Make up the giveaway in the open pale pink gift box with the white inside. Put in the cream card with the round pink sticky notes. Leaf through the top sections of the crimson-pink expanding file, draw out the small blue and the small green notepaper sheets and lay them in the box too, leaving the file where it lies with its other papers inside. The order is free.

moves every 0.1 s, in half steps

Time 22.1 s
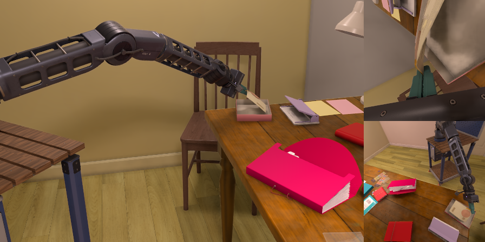C522 R568656706565557550455582465001e446573597

R508534501507500493500
R502532500
R494530501500500498510
R494526499498500500507
R492524501498500502511
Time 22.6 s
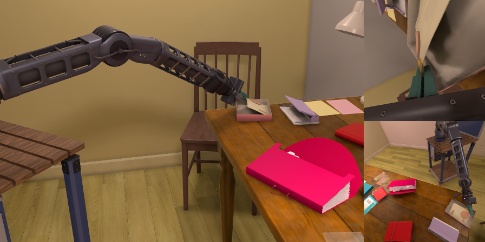C522 R569663706567554552458584467011e443577603

R494516501
hold
hold
hold
hold
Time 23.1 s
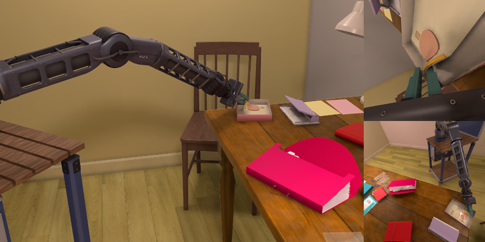C522 R568665706566554551457584467011e443578604

hold
hold
R496496499
R490492497
R478486495
R471480490
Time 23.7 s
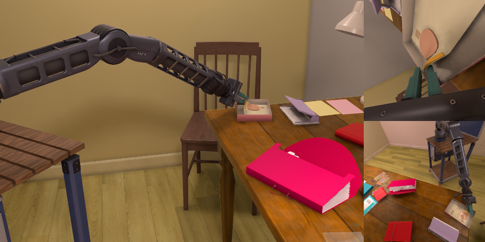C522 R566664705566554552457584467011e440574606

R469466488
R470456486
R474438486
R480424485498500500504
R490420470494502501500
